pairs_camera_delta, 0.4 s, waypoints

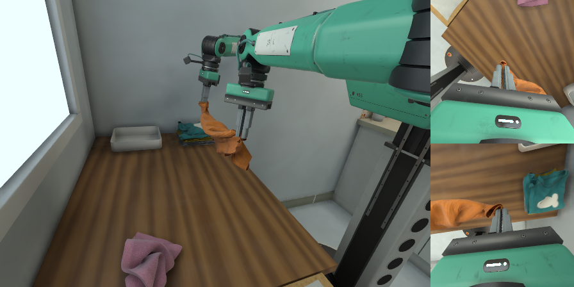R -47 -176 849, -20 91 37, -33 -41 85, 3. L 71 -28 543, -14 94 31, -86 -27 43, 6. Base. Camera 1227, 8 -91 -41

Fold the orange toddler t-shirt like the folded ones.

R: position x=+23 y=+58 z=+37 rotation rx=+0.9 ry=+1.4 rz=-2.8 grip=-3 | L: position x=+24 y=+58 z=+36 rotation rx=+2.5 ry=+0.6 rz=-1.1 grip=+2 | base forward=+0 left=+0 turn_left=+0.0
